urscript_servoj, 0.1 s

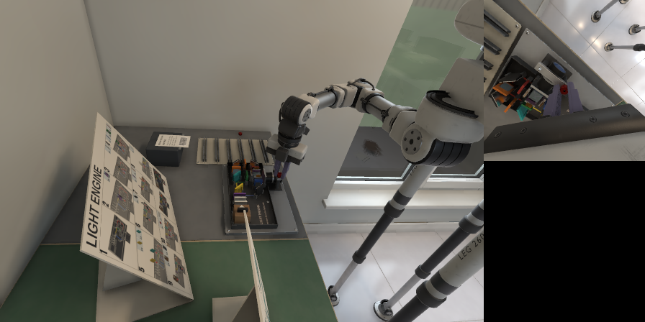R joints 80 86 -89 136 87 -94 167, 568 -68 882, 0 0 -100, -93 36 0, 14. Torso joints 628. Base. Camera 636 575 1389, 8 -80 -60, -98 -17 10
servoj([1.3913, 1.4936, -1.5506, 2.3786, 1.5267, -1.6414, 2.9187])
rq_move(223)
set_torso([0.628])
set_base([0.000, 0.000, 0.0000])

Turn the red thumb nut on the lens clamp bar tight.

servoj([1.3925, 1.4937, -1.5507, 2.3818, 1.5269, -1.6412, 2.9201])
rq_move(188)
set_base([0.000, 0.000, -0.0001])
